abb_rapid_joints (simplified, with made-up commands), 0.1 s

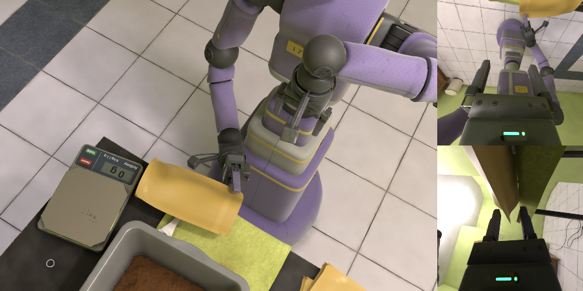R joints 15 17 -60 62 -141 -54 -111, 356 -3 764, 82 52 25, 26 5 -96, 34. L joints 140 28 -101 95 -51 97 -114, 322 60 1119, 0 0 -100, 0 -100 0, 68. Torso joints 324. Camera 852 138 1910, -45 -18 -88, -52 85 9
T_ROB_R: MoveAbsJ [14.6,16.8,-60.3,61.5,-141.2,-53.8,-111.4], v10, fine, tool0;
T_ROB_R: g_MoveTo 34.0;
T_ROB_L: MoveAbsJ [139.8,27.5,-101.4,95.2,-50.9,96.6,-114.0], v10, fine, tool0;
T_ROB_L: g_MoveTo 68.0;
Set_torso [324.5];

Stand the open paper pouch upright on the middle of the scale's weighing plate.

T_ROB_R: MoveAbsJ [14.6,16.9,-60.3,61.7,-141.2,-53.7,-111.4], v10, fine, tool0;
T_ROB_R: g_MoveTo 0.0;
